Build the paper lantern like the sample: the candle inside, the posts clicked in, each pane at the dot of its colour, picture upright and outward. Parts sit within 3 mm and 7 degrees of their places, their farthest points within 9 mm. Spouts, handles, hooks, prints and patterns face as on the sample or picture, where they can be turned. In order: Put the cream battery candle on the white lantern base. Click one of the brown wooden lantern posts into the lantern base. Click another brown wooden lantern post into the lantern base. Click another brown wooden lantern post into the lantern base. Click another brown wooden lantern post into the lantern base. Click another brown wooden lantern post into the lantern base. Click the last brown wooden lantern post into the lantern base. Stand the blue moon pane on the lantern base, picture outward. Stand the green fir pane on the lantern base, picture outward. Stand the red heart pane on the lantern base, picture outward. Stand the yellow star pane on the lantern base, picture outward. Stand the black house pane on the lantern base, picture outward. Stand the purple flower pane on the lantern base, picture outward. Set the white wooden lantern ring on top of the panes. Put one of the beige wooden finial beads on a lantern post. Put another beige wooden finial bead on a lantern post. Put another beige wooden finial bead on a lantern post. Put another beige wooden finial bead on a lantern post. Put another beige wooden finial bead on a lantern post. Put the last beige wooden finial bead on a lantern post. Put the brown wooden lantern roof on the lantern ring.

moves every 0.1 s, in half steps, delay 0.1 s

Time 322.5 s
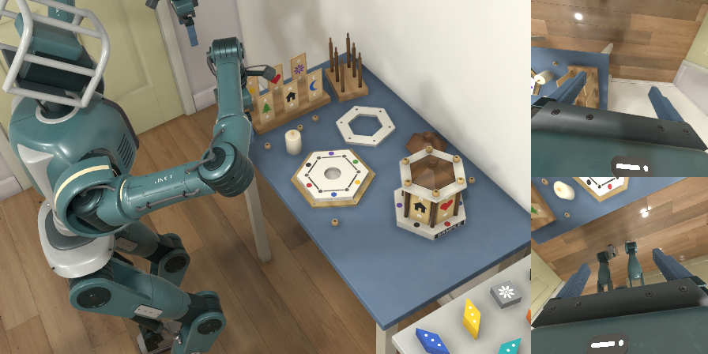C548 R452775534500600501534501406110e452731460 L410786648500600501465499594110e335729648

hold
B503499501
B512496505
B523492511
B535487516
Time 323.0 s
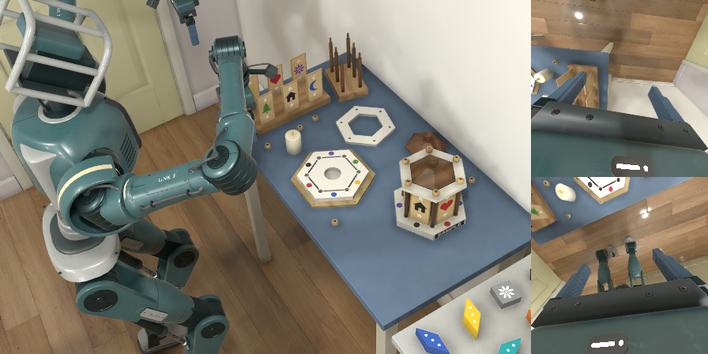C548 R457774536501600501536500407110e458731462 L413786649501600501463500593110e338729648

B544484519
B551482522
B557481525
B560480527
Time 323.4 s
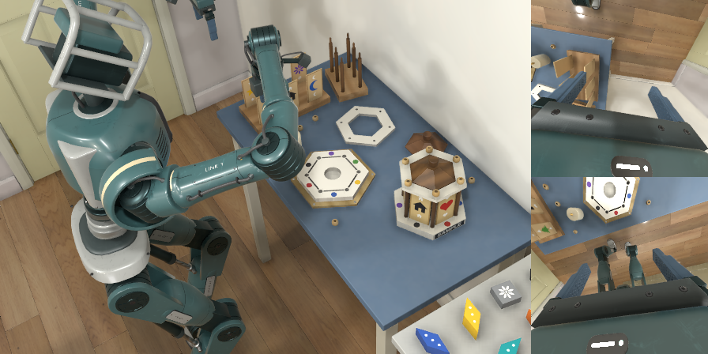C548 R475775543500600501541500409110e477731467 L425786653500600501458499591110e348729647

B559480527
B557480526
B553482523
B546484520
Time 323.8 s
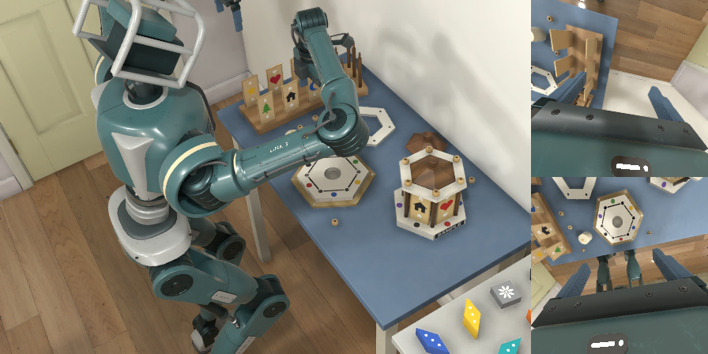C548 R504775556500600501549501413110e516731482 L444786661500600501450499587110e369729649

B537487517
B527490513
B516495507
hold
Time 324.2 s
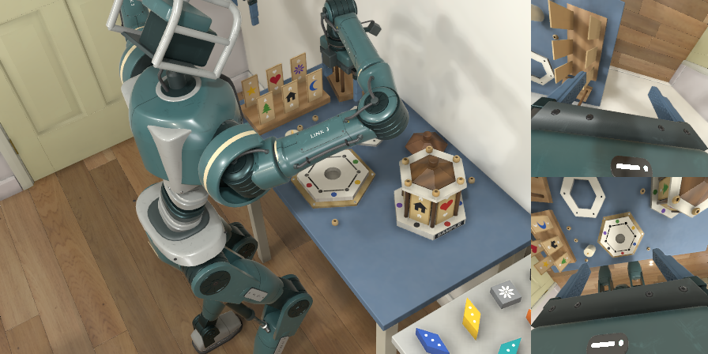C548 R516775562500600501553501415110e530731489 L452786665500600501447499585110e378729650

hold
hold
hold
hold
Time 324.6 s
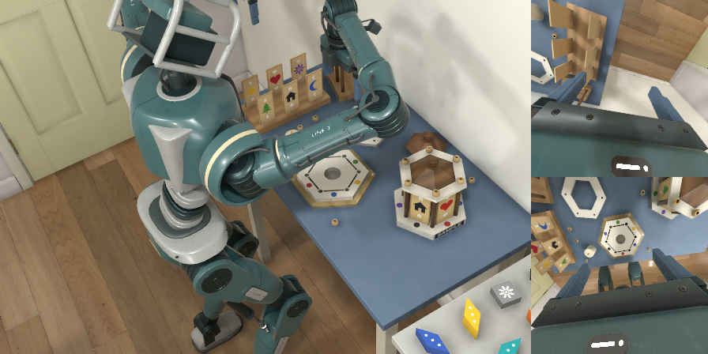C548 R515775562500600501553500415110e530731489 L451786665500600501447499585110e377729650

hold
hold
hold
L500498500500502500500
L502496502502504498500
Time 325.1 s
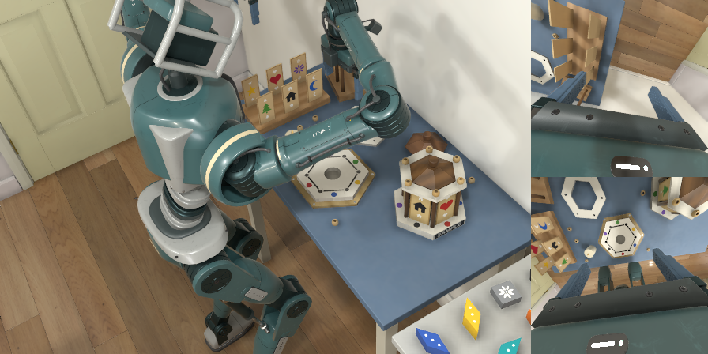C548 R515775562500600501553500415110e530731489 L451786665500600501447499585110e377729650

L502494502504508497500
L502490502506512497500e493494495
L503484504509516495500e491490493
L503482506511520493500e489492493
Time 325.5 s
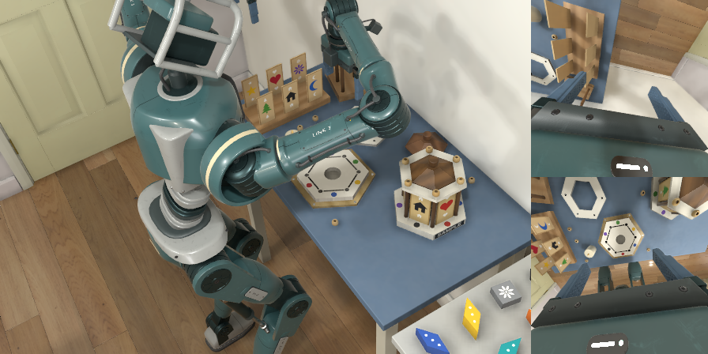C548 R515775562500600501553500415110e530731489 L452783666503600505455497589110e376728649

L505478507513524494500e485494492
L505476507517528492500e485492490
L505472509519532492500e481492488
L505466507521534493500e479492487
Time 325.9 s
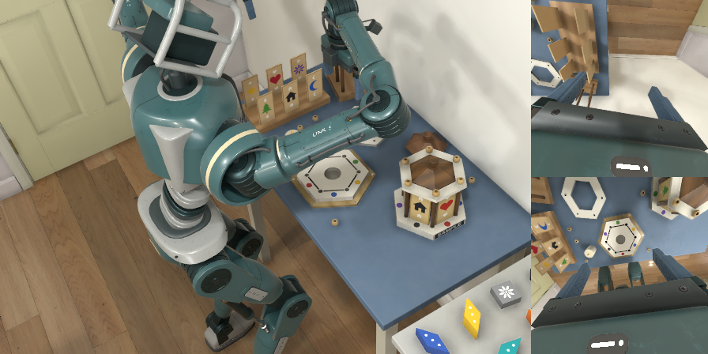C548 R515775562500600501553500415110e530731489 L453778667511598516474488596110e372726647

L507462507525538493500e477492487
L505460507527542493500e474494485
L505456507531544494500e472494482
L505454505533544494500e470496482
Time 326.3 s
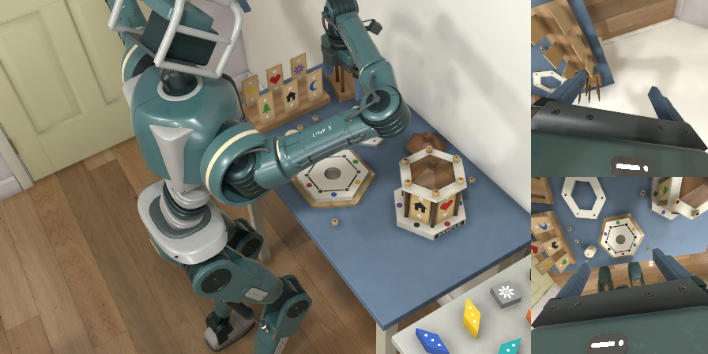C548 R515775562500600501553500415110e530731489 L454769669524592530503468595110e367725643

L505450505537546497500e470498482
L507448505541544495500e468506484
L511448509543542491500e466514486
L518450516546538484500e465528492
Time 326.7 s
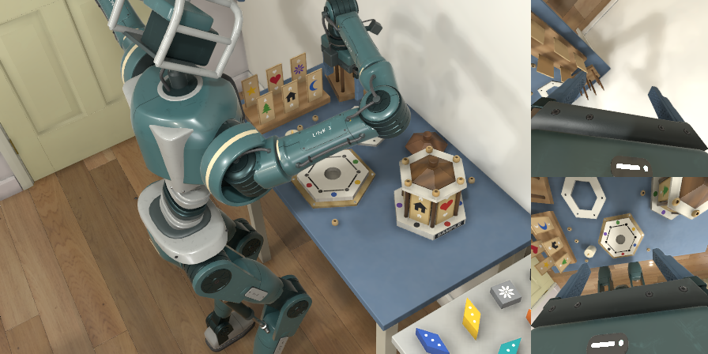C548 R515775562500600501553501415110e530731489 L456759670538581544528444578110e361725641

L533458524544530471500e469548504
L547470528533520460500e480566518
L559484526518512450500e495578528
L568496517505508444500e506586533
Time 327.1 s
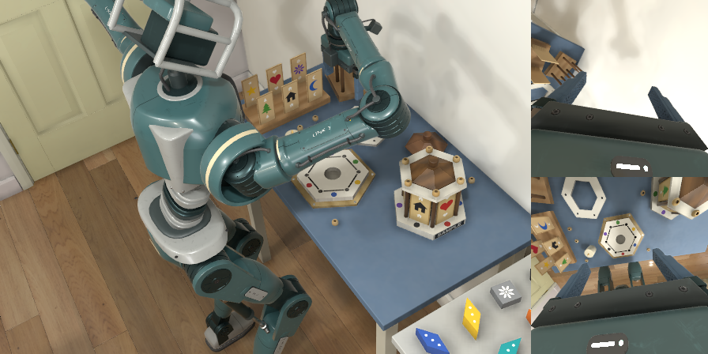C548 R515775562500600501553501415110e530731489 L465751675568550554520417552110e355739643

L574502503495512441500e518588533
L576504489493516445500e525584529
L578504475496522449500e529582526
L575506465503528456500e535578523
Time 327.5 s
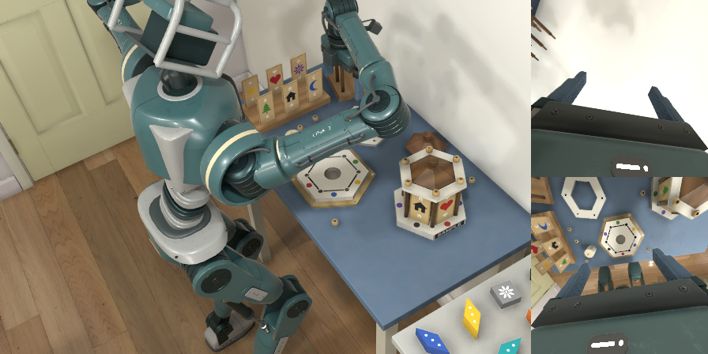C548 R515775562500600501553500415110e530731489 L482752673588519543491417555110e360758650

L570506454513532463500e540572517
L567508444524536471500e543564513
L563516433535538478500e541554511
L556526426546538484500e539544509
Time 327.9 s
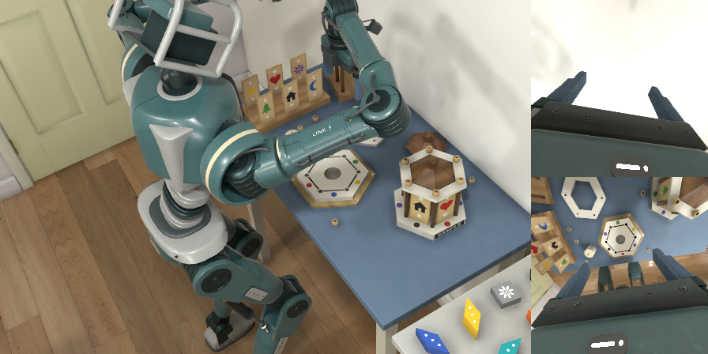C548 R515775562500600501553500415110e530731489 L497754661598493518485411544110e369773653

L551540418554540489500
L548556407559542493500
L541570400565542496500
L532582391567544498500e546526504
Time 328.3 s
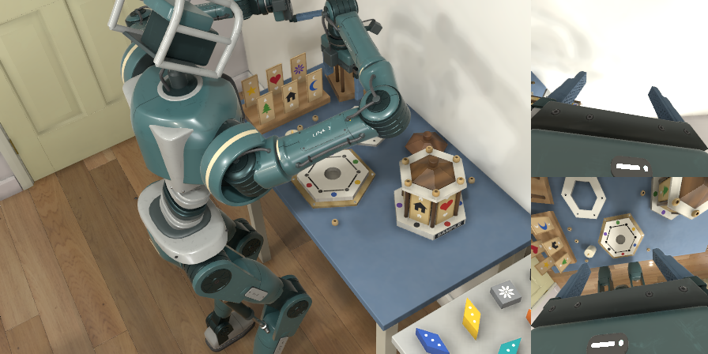C548 R515775562500600501553500415110e530731489 L508766641597487482487401505110e379781654

L521592384566548500500e544522503
L509602380566552502500e550520502
L499604381564556504500e554514503
L487604381564560506500e558508503
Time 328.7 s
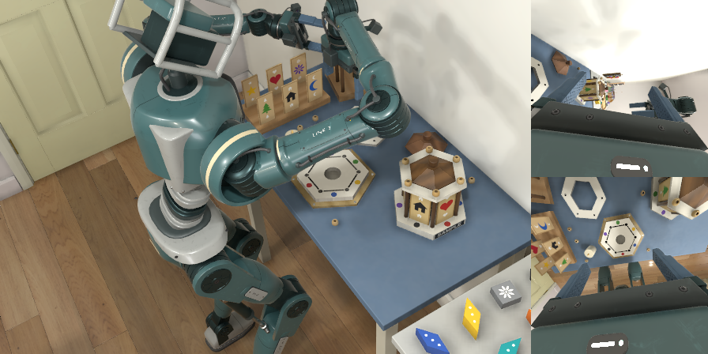C548 R515775562500600501553500415110e530731489 L510788615582506443481409463110e390786654

L474600388564562506500
L464596401562562508500
L456588418559562509500
L451580437561560510500
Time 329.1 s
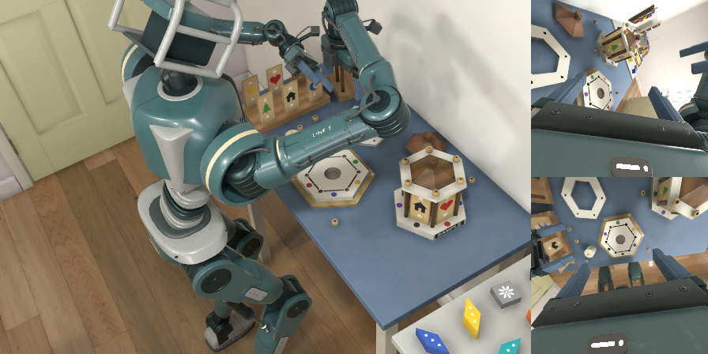C548 R515775562500600501553500415110e530731489 L503809593548542423461432438110e404785655

L452572462563556512500
L458562485561548512500
L463550505559542509500
L469540520557536509500
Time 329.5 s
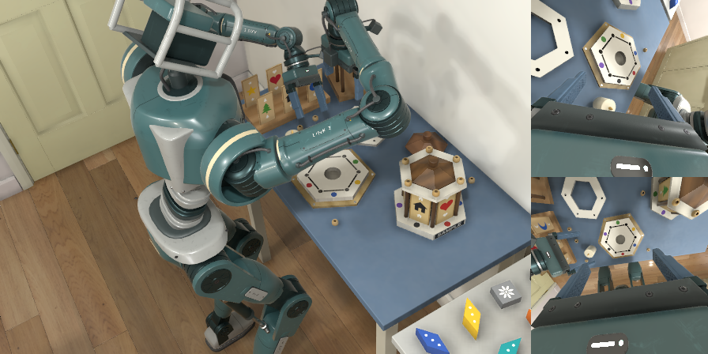C548 R515775562500600501553500415110e530731489 L493823588517578440440460431110e417779654

L478530531553530509500
L485520538549526508500
L489512541546520506500
L493506539542516503500e531464494
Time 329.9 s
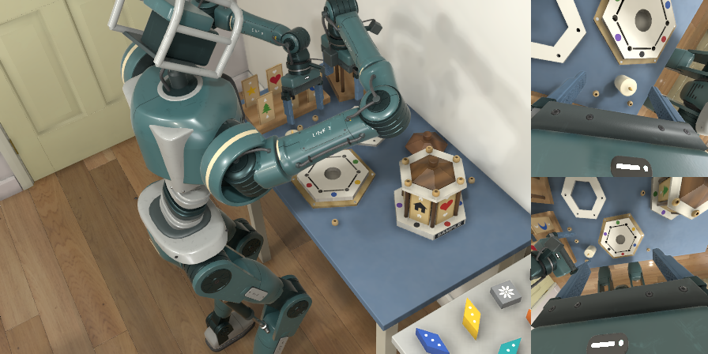C548 R515775562500600501553500415110e530731489 L490828596503596472428483433110e425773653

L496502536536514502500
L500498532530510502500
L501496526524506503500
L499496520518504502500
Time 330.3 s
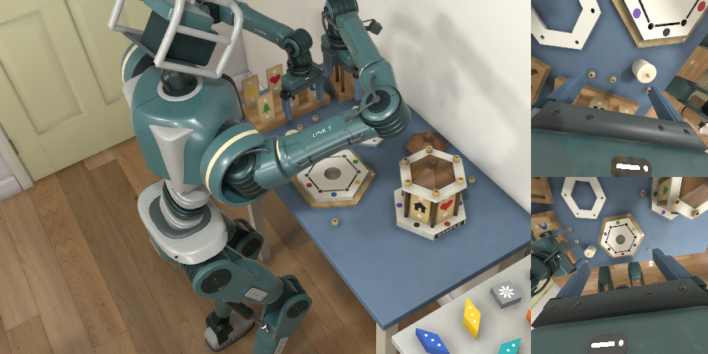C548 R515775562500600501553500415110e530731489 L489828603500600495423497437110e430767652

L500498514510504499500
L499498506504502500500
hold
L500500498500500500500
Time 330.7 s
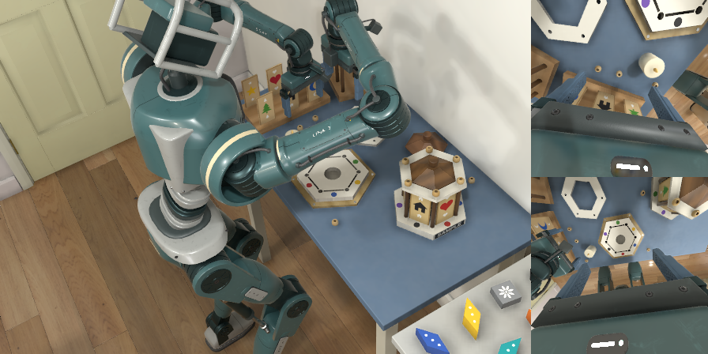C548 R515775562500600501553500415110e530731489 L489827605500600500422500438110e431766652

hold
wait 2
R506504485500502500500 L493502489
R512510467500506500460 L485502476500500500460
R521516444500510500460 L475502459500500500460
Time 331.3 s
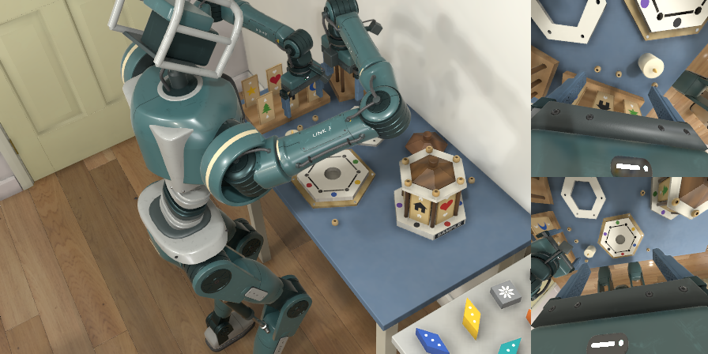C548 R516775560500600501551500414110e531732486 L488827604500600500422500438110e431766651

R529522427500512500460 L469502446502500500461
R533526413500512500460 L469508446
R536528406500514500460e492528402 L472518452
R536526406500516500460e484528403 L482536467
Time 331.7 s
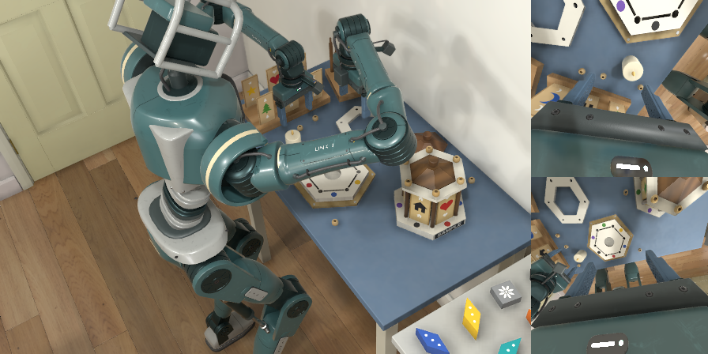C548 R522780546500600501545501410083e531737472 L483828594500600501422501438079e434767650

R536526406500516500462e476530404 L490554483
R536528404498516502500 L495564493
R536528406498514500500 L498562500
R536528406498514500500 L500548500
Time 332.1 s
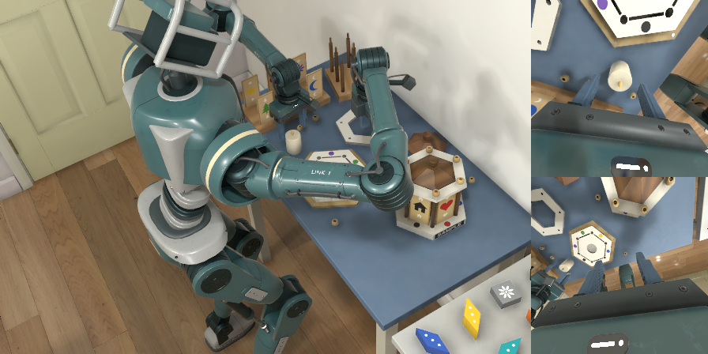C548 R530786522500600501532501405048e524746445 L480841589500600501422500438067e435775648

R538526406500516500500 L500532500500500500469
R538526406500516500500 L500516500
R536528406498516500500
R533526411498514500500
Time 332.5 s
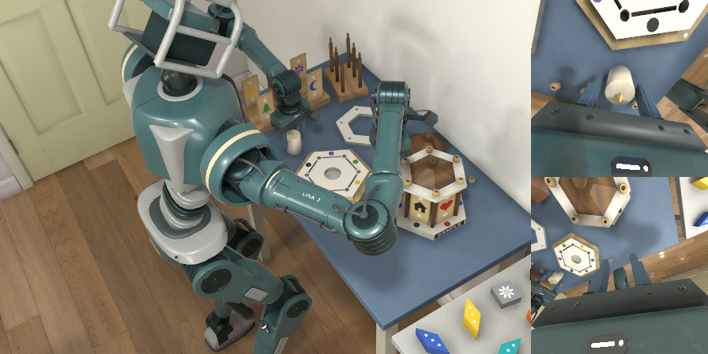C548 R538793501500600501521501402036e513755429 L480847589500600501422500438048e435778647

R530522423500512500500 L500500500
R523516444500510500500
R515510464
R508504483498502498500
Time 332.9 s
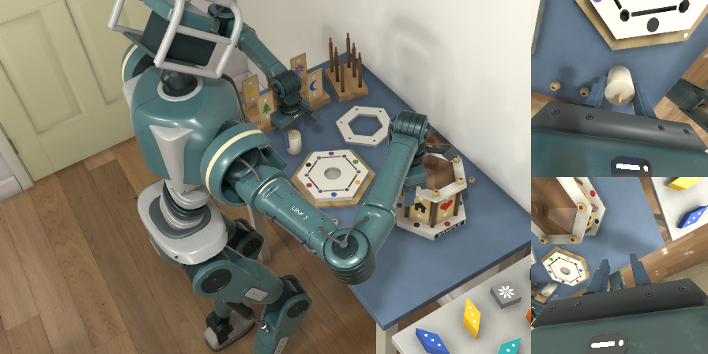C548 R544797486500600501512501401036e505759423 L480847589500600501422500438044e435778647

hold
R500500500
hold
L500498500
L502486500
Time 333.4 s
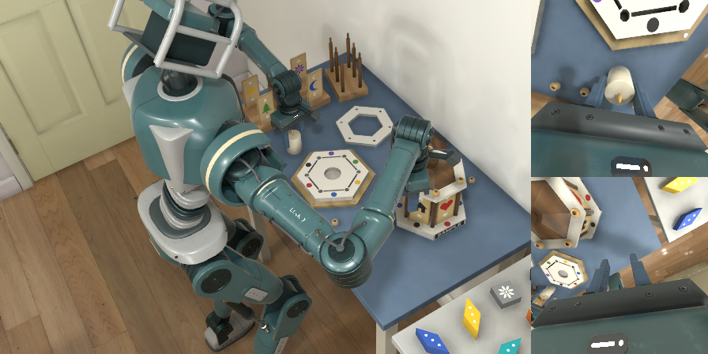C548 R544797484501600500512500401036e505759422 L480847589500600501422500438044e435778647

L504472497
L512462485
L524460473
L538468454500500500500
